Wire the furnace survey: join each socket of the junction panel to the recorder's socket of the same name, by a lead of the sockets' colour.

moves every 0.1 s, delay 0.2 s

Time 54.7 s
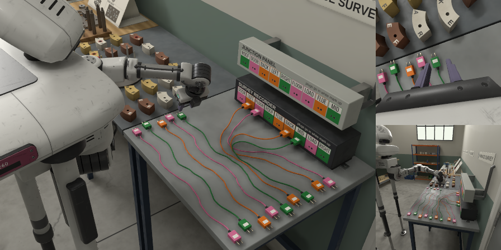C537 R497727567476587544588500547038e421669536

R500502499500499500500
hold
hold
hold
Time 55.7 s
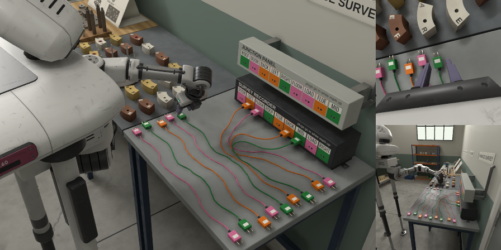C537 R495731568473587542584500554038e421670536

R500510501
hold
R500500500
R499500500500500500462
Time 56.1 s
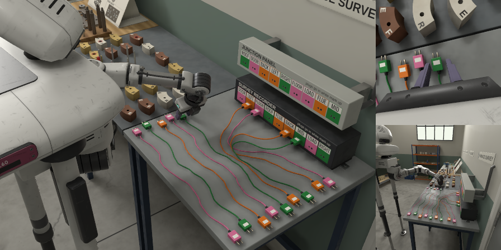C537 R495737568473587542584500555038e422672536

hold
R500500500
hold
hold
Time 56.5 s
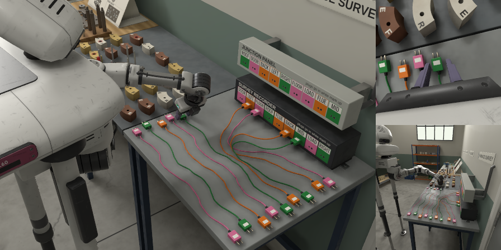C537 R495737568473587542584500555037e421672536

hold
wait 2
R500492500
R501484499500501500500e499488499
R505475498500507500500
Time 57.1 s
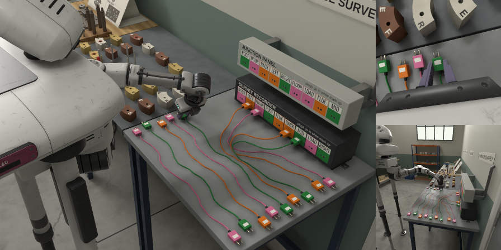C537 R495737568473587542584500555024e422673536

R510468497500513500500
R516466494499517500500
R520468492500518500500e500481498
R524471491500519500500
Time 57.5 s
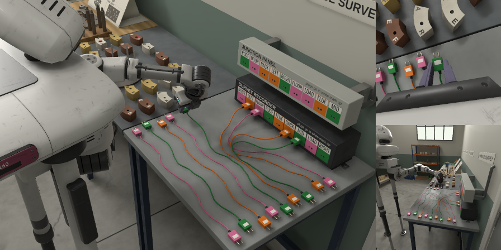C537 R497727568477587544589500546024e421667535

R526473490500520500500
R528475489500520500500
R530477489500520500500
R533481488500519500500e513490500
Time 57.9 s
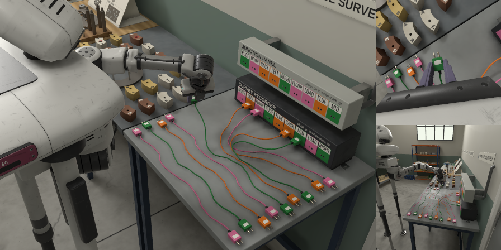C537 R506714564490587549598500520024e422660535

R534486487500519500500
R536493487500519500500
R536501487500520500500
R536509488500520500500e516507503
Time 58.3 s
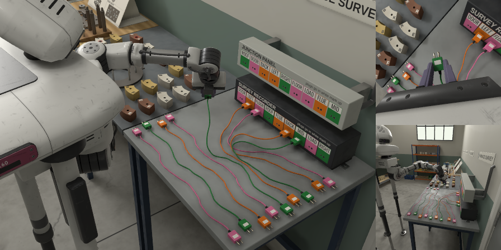C537 R520706558504587550600500491024e427656535

R535514489500519500500e515509503
R534518489500519499500e514513503
R533520490500520499500e513516503
R532522492500520500500e514515502
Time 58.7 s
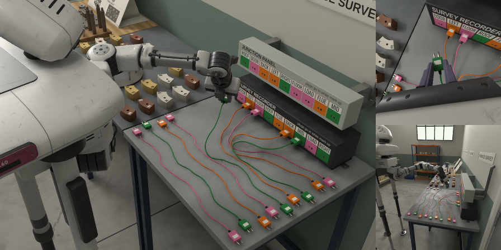C537 R535709553518587546593500463024e434659536

R531523492500519500500e513516502
R530524493500519500500e515516501
R530523495500519500500
R529524497500519500500
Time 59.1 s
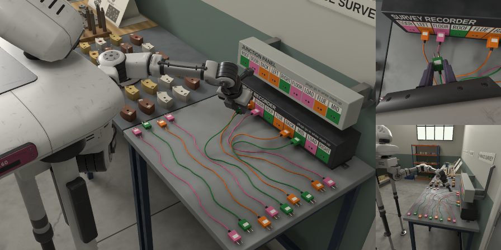C537 R549718548531587539579500438024e441666537

R527520501500517499500
R522513504500511499500
R516505507500505500500
R509501505
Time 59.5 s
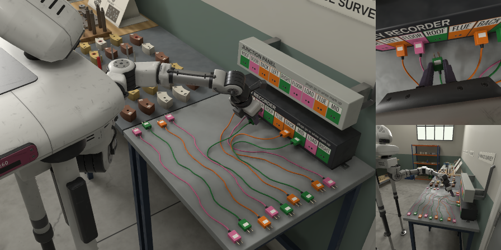C537 R561728547540587529559500419024e447673537

hold
hold
hold
hold
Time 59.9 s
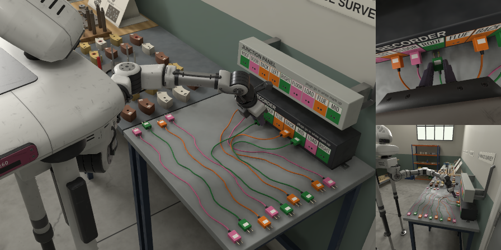C537 R566729549541587527555500417024e451675536

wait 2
R502500501
R504500503
R506500505
R508500506e507499500
R509500506e508497500
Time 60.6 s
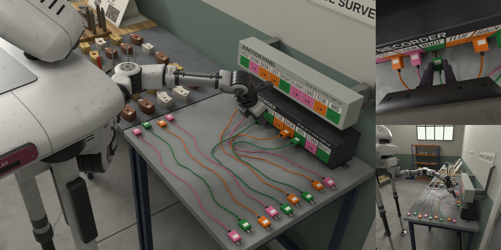C537 R566729549541587527555500417024e452675536

R509501506501500499500
R509502506
R509502506
R509502506
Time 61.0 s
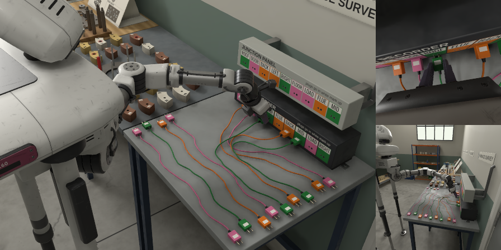C537 R570729552542587527555500417024e455675535

R508503506501500498500
hold
R506503504
R502501502500500499500
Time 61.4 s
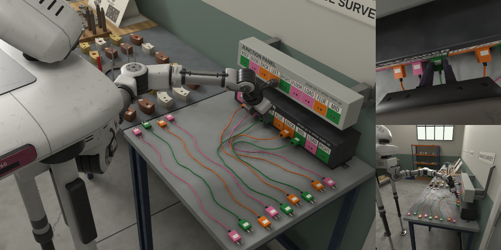C537 R571729553541587527555500417024e457675535

R499500499500500500500
R498500498
hold
hold
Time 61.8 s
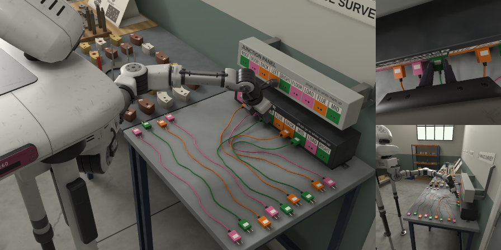C537 R571729553542587527555500417024e456675535

R498500498499500501514
hold
hold
hold
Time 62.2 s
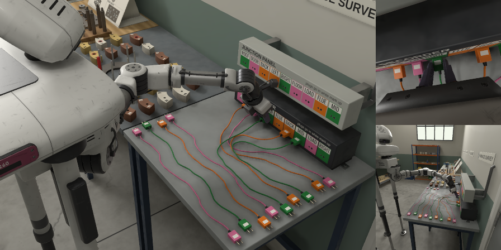C537 R571729553542587527555500417026e456675535

R500500500500500500500
hold
hold
hold
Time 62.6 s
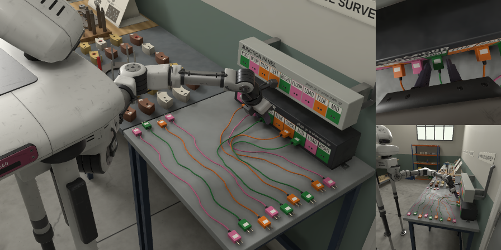C537 R570729552541587527555500417038e456675535

R497493498
R494487494500502500500
R492483482500507500500e487490502
R492483470500512500496e486489502
R495485461500517500500e486494502
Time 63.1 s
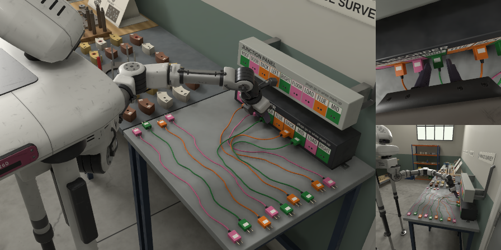C537 R569726550542587526553499415038e453673536

R497489457500519500500e491496501
R498492455500519500500
R498494455500519500500
R498493455499519500500
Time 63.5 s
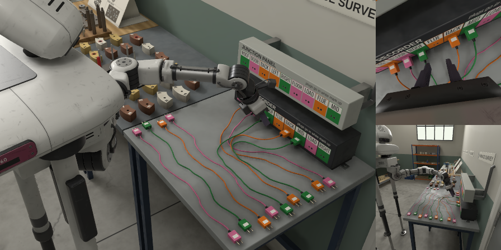C537 R567720536547587517534500406038e449671536

R498495454499520500500
R498496454500520500500e504499499
R499496454500519500500e506497499
R498496454500519500500
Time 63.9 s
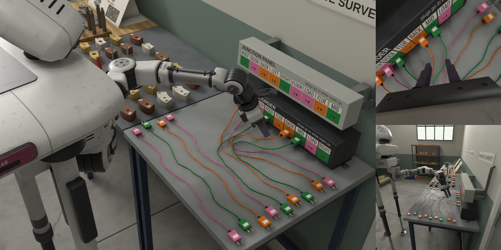C537 R565717514550587501503499400034e448671536

R498497454500519500500
R498499454500519500500
R498499454499519500500
R497500454500519500500e516504497
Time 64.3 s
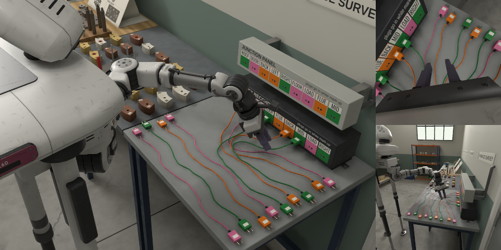C537 R563716495548587488475500403034e452672536

R497502454500520500500e518501496
R497505455500520500500
R497508455500519500500
R497511456500519500500
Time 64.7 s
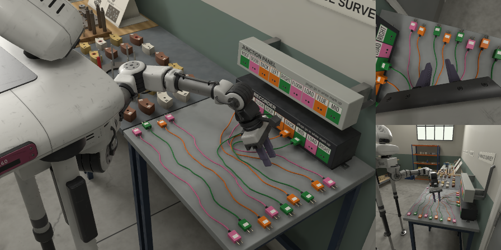C537 R562716478544587476452500412034e457673535

R496516458500519501500
R496521463500518500500e521513492
R497524469500517500500e516514494
R498520480499513500500e511513495
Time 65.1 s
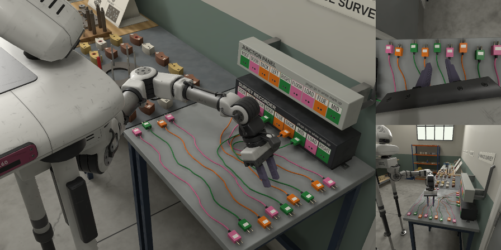C537 R560722457534587464427500432034e468679531

R498515490499508500500
R499507497500503500500
hold
hold
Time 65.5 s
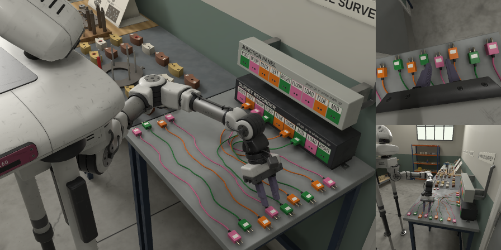C537 R559729449528586458416500445034e471683530

R500500501500500500500
hold
R500500500
hold
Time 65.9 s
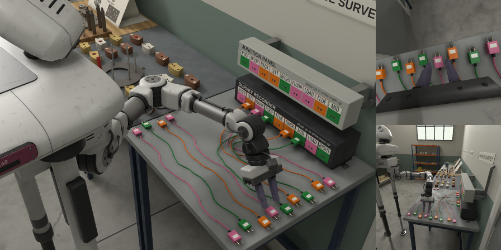C537 R559730450527587458416500445034e471683530

hold
R502507499
R503514497
R503517497
R502515499
R501510500
